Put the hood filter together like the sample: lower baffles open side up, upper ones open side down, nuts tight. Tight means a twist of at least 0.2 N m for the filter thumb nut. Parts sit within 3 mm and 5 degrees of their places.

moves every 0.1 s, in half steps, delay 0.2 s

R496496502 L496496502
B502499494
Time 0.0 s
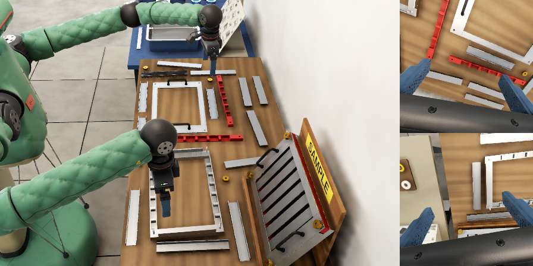C541 R479715424500600500476500597110e364692380 L511721600500600500476500597110e421702683

B509495480
B516491463
B522488449
L502502494 B524487444
B523487446
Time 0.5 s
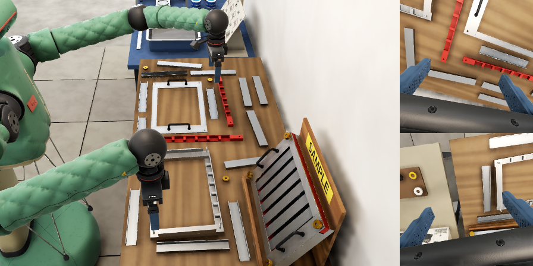C541 R473714409500600500484500599110e357691376 L518720583500600500484500599110e432702673

B518489457
B511493473
hold
hold
hold
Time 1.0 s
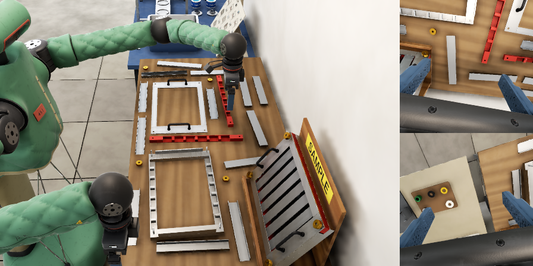C541 R459715381500600501499499600110e336692365 L529720546500600501499499600110e460702648

hold
hold
hold
hold
hold
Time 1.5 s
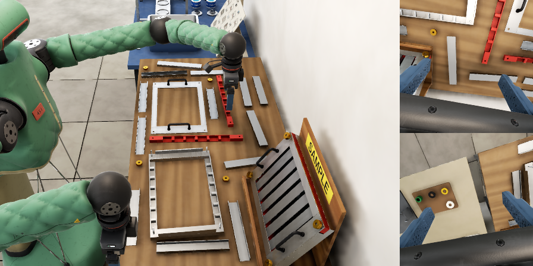C541 R459715381500600500499500600110e337692364 L529721546500600500499500600110e460702646

hold
hold
E502500
L498498500 E519500
E546500
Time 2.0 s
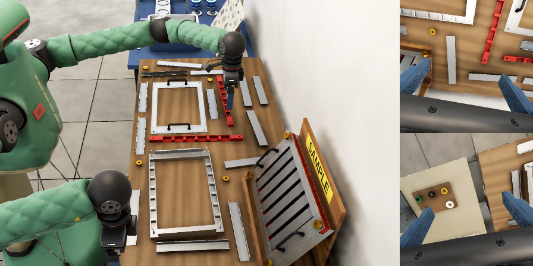C541 R458714382500600500499500600110e337691365 L529720547500600500499500600110e460702647

E572500
E579500
E563500
hold
hold
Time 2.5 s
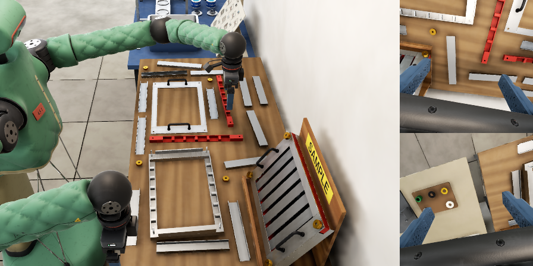C541 R459715382500600500499500600110e337691365 L529721546500600500499500600110e460702647

hold
hold
hold
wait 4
R493498503
R493500503500498500500
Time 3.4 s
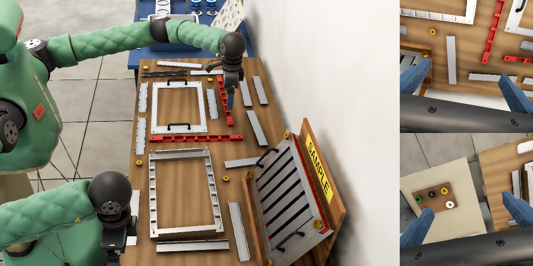C541 R459715381500600500499500600110e337691365 L529721546500600500499500600110e460702647

R493504503e505488503
R491506502500496500500e505488503
R489506502500496500500e502490502
R489506502500496500500e502492502
R489508504500494500500e502492502
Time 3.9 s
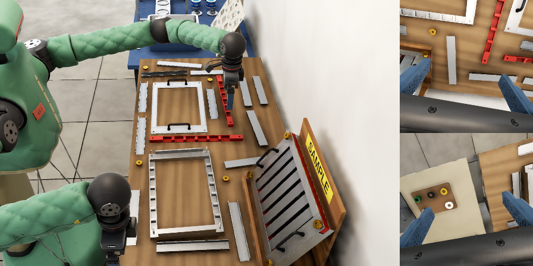C541 R458717382500600500496500600110e336693364 L529721546500600500499500600110e460702647

R487512506500494500500e500492502
R487512504500494500500e500498500
R487514504500492500500e500498500
R485518505502490500500
R484518507502490500500e500502500
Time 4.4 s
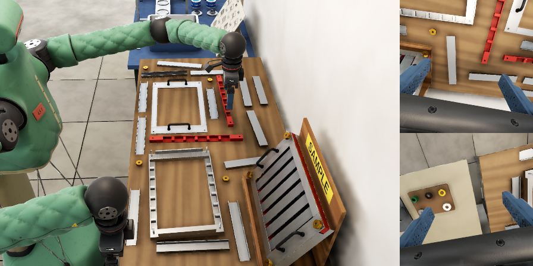C541 R456720382500600501491499600110e334694364 L529720546500600500499500600110e460702646

R486520509502490500500
R485518511500490500500
R486522511500488500500
R485524513500488500500
R487526514502486500500
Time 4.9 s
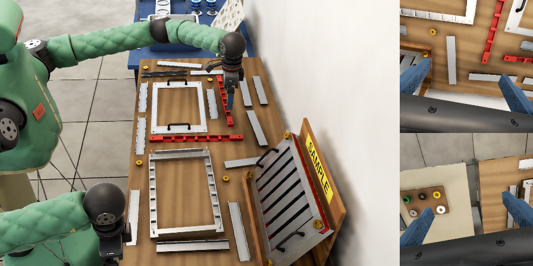C541 R453727384499600502481498598110e331697363 L529721546500600500499500600110e460702646

R489526516502486500500e509532494
R490526520502486500500e518548491
R491526523502484500500e518550491
R491528523502482500500e516546493
R491528527502482498500e518548493
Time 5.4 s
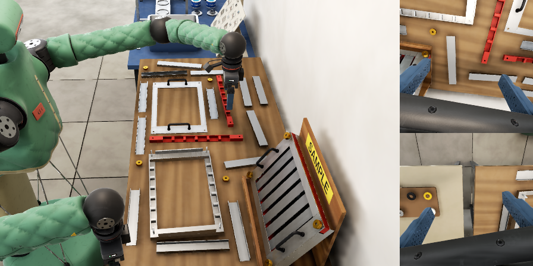C541 R452733388499600503470497595110e329699363 L529721546500600500499500600110e460702646

R492528529502482498500e522554492
R492526531502480500500e524552493
R494528531502480500500e524546494
R495528534502480498500e523542496
R497524536500480498500e523540496
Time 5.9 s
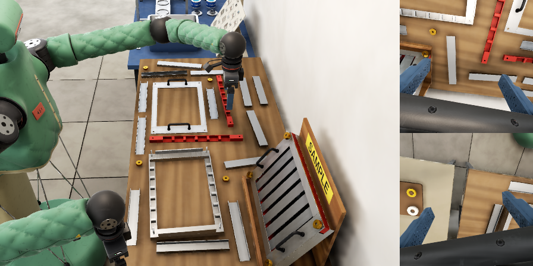C541 R450743395498600505452495587110e329707362 L529721546500600500499500600110e460702647

R495524538500478498500e529540498
R496524540502478498500e527544495
R496524540502478498500e529538498
R498522542502478500500e531532498
R497522544500478500500e531528498
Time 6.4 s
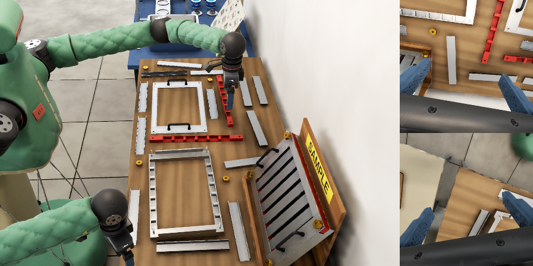C541 R450750405499600506436494576110e332714361 L529720546500600500499500600110e460702646

R497520544500476498500e529526498
R497518544500476498500e529524500
R497516544500476498500e531522498
R495516544500478498500e530520502
R495514544500478498500
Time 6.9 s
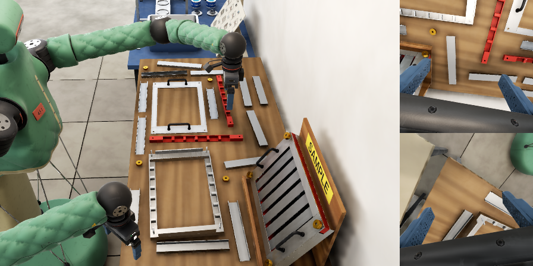C541 R450756415498600506422495562110e336718361 L529721546500600500499500600110e460702646

R495512544500478498500
R496510542500476498500
R496510542500478498500
R494508540500478498500e530516502
R494508540498478500500
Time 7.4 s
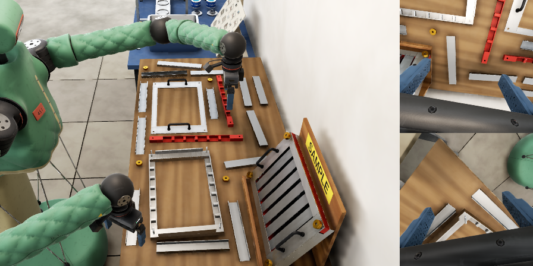C541 R449760426498600506410496544110e340721361 L529721546500600500499500600110e460702646

R494506540498480500500
R493506537498480498500e528498504 Le501506484
R493504535498480498500e524492503 Le503504484
R490504539498478498500e526492503
R489508545498474498500e530494504 Le504504482
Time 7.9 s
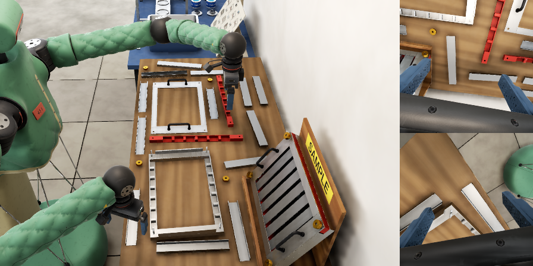C541 R448763435498600504404497528110e346723361 L529721546500600500499500600110e460702646

R489506547498472498500e532494504
R489504545498474498500e531496506
R490502539496476497500e529494506
R491502527498484500500e522496504
R490500520498486500500e520494504 Le503502484
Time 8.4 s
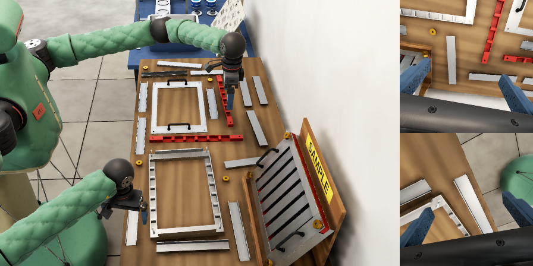C541 R447764444499600502400499510110e350722362 L529721546500600500499500600110e460701646

R492500519498488500500
R492498519498488500500
R493498517498490500500
R493500513498492500500
R493498513500494500500
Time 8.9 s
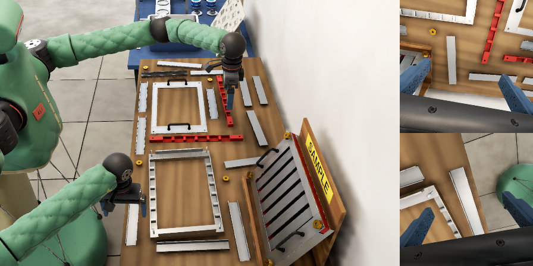C541 R445765448499600501400499499110e353721363 L529721546500600500499500600110e459701646

R496498511500494500500e512494502
R496498509500494498500e512492502 Le505510483
R496496507
R495496505498498500500
hold
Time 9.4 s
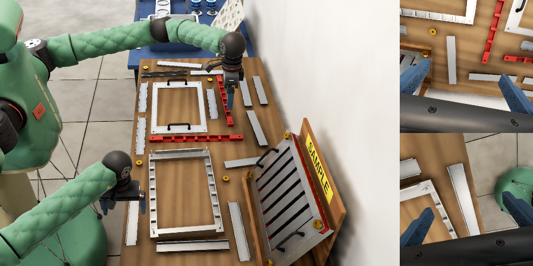C541 R444766451500600501400500493110e354720363 L529721546500600500499500600110e460701646

R497498504
hold
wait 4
R497494504
R495492503
hold
